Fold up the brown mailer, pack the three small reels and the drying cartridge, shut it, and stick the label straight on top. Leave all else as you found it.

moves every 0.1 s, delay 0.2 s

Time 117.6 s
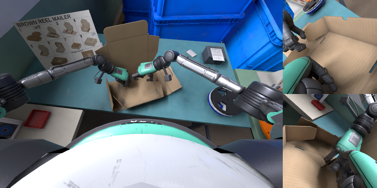C564 R504631340486599501401486499030t516516607i516578608m507544574r490540566l478540558e589572282 L472644339500600500400500505000t513442618i521453622m502437627r487445621l473446609e401564283 E500563

R532499528500487499500
R516499514500493500500
hold
R500500500500500499500l501500500
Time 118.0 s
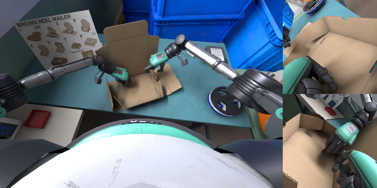C564 R520630353485599497404485477028t516517607i517577608m507544574r490540566l478539559e582568290 L472644339500600500400500505000t513442618i521453622m502437627r487445621l473446609e401564283 E500563

hold
hold
R502513500
R503525500500500499500
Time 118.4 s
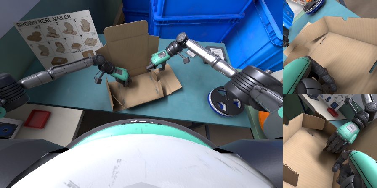C564 R521630354486599497404485476028t516517607i517577608m507544574r490540566l479539559e581567291 L472644339500600500400500505000t513442618i521453622m502437627r487445621l473446609e401564283 E500563

R503530499
R503527500500499499500
R502517500
hold
